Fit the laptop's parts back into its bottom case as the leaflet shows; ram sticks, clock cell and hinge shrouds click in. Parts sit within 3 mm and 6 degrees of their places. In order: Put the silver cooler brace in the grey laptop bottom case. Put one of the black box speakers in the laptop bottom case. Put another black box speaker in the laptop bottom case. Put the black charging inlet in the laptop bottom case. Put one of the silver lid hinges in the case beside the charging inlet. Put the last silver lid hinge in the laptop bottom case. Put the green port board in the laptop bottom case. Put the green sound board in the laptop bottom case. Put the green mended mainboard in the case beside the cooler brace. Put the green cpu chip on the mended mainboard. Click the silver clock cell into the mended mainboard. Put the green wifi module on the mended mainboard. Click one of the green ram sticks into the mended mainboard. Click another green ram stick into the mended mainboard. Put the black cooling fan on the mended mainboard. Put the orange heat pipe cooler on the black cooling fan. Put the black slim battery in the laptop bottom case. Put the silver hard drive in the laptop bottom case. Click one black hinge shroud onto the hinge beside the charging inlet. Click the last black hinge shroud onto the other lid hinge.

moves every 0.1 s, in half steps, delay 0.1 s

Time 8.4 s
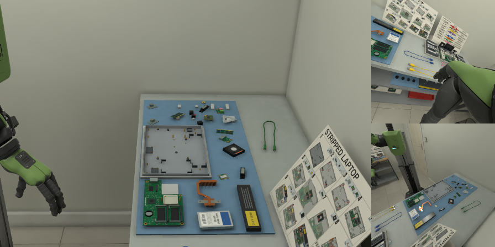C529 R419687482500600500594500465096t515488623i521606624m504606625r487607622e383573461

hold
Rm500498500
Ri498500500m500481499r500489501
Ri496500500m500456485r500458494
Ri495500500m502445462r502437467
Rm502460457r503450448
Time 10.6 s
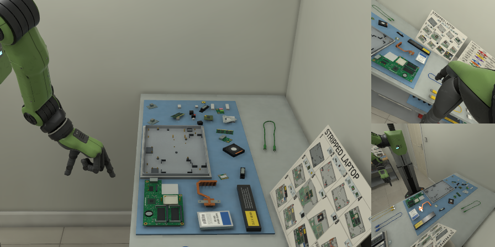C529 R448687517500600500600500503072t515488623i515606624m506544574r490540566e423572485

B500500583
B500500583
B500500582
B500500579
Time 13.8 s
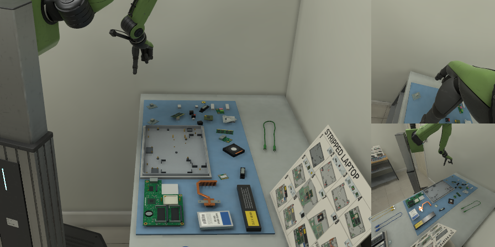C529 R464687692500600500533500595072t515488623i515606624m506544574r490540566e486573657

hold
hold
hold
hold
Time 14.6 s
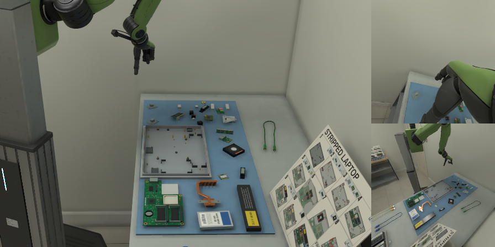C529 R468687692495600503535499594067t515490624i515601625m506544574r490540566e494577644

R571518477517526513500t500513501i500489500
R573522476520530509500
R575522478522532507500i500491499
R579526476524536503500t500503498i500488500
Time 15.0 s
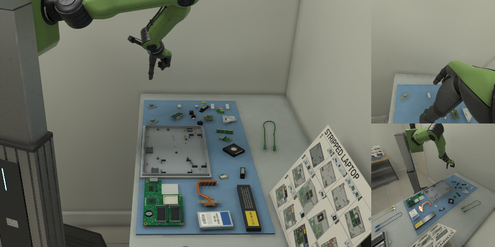C529 R484692688489598519554490584047t515504625i515588625m506544574r490540566e504597611

R585530476524538501500t500507499i500489500
R591538478522542497500t500510499i500495500
R595542485520544495500t499500500
R599552489514548493500t500508500i500489499m500500499r500500499
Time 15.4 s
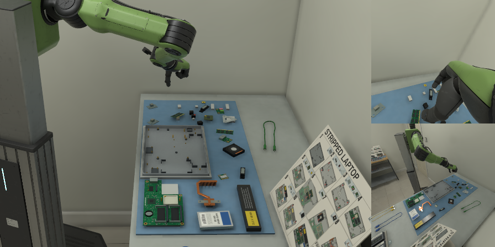C529 R503699684498593536576478561034t515511624i516578625m506544574r490540566e496628585

R606562497506552490500t500502500i500499500m501500500r500500501
R612570507496552492500t500504500m501500500r500500501
R613572516486550497500t500502500m500500501
R613568520478548503500
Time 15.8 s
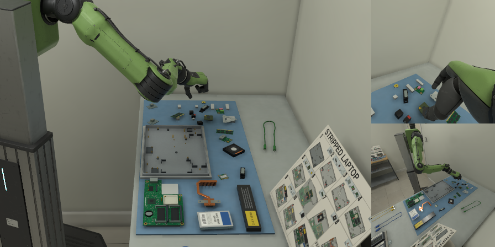C529 R524712684514593535590473535030t515514624i515576625m507544574r490540567e482655584

R609560519474542509500r500500499
R597550513473534513500
R586540504475530515500
R572530500479524517500
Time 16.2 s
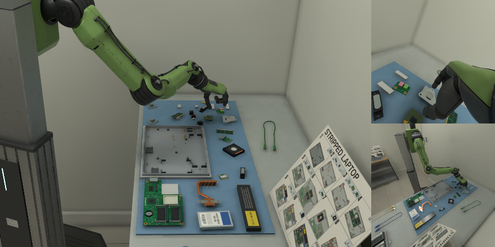C529 R544726687514598513598485512029t515516624i515577625m506544575r490540566e475672611

R558520495481520517500
R540512494487514513500
R524504493492508508500
R512500493496504504500
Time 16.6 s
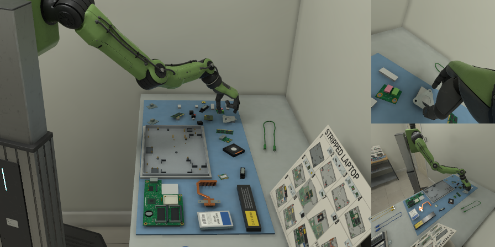C529 R553731688503600500600497501029t515516624i515577625m506544575r490540566e478669632

R506498494
hold
hold
hold
hold
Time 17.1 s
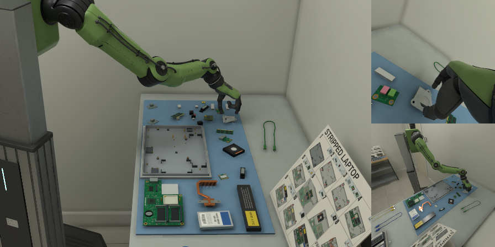C529 R554731687502600499600498500029t515516624i515577625m506544575r490540566e478667634

R504506500500502502500
R508516500500502504500
R506522500502500502500
R502522500
R498520498502498500500
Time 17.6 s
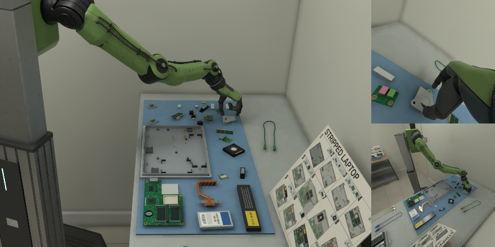C529 R556734687500600499600500499029t515516624i515577625m506544575r490540566e479666637

R500514500
R500506500502500500500
hold
hold
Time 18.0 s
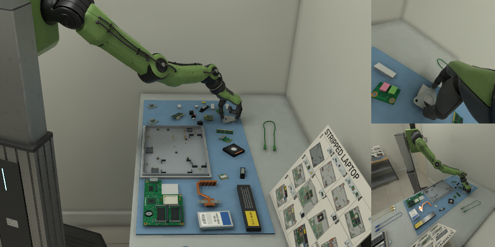C529 R555737687500600501600500500029t515516624i515577625m506544575r490540566e478666638

hold
R500500500
hold
R500502500
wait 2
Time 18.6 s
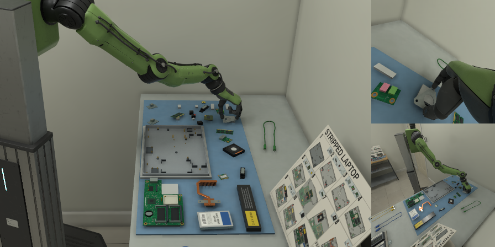C529 R556737687500600501600500500029t515516624i515577625m506544575r490540566e478666638

Rt500504500i499496500
R500502500t500505500
Rt500505500i500495500
Rt500504500i500495500
Rt500502500i501497500m500500499
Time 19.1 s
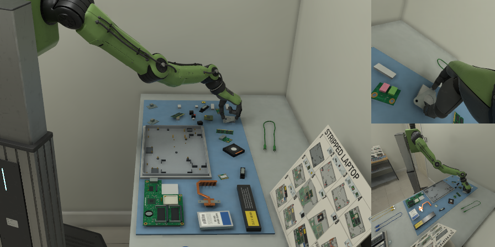C529 R556737687500600501600500500024t515520625i515574626m506543574r490540566e478666638

Rt500506499i501492499m500500497r500500498
R498502500t500508498i501491498r500500497
R498498500m500500497r500500497
R498492500498500500500m500500497r500500497
R500482502498500500500m500500497r500500497
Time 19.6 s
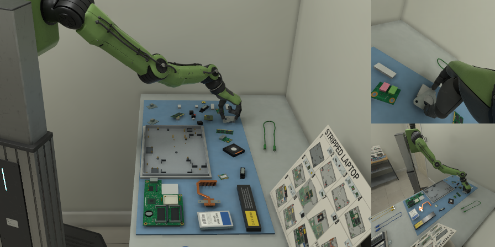C529 R555737687500600501600500500024t514520624i515573625m506544571r490540563e478666638

R500474502496502500500t501509499m500500497r500500497
R500470502496502500500
R500472500496502500500m500500497r500501497
R500482500
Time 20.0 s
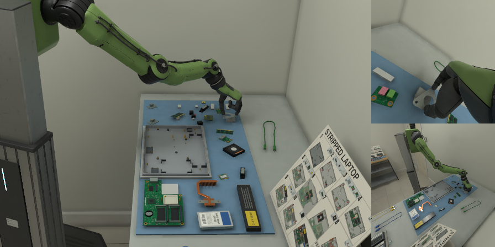C529 R555731687500600498600500499024t514519624i515573625m506544567r490541559e479666636

Rm500500497r500501498
hold
Rm500501498r500501499
R496498500
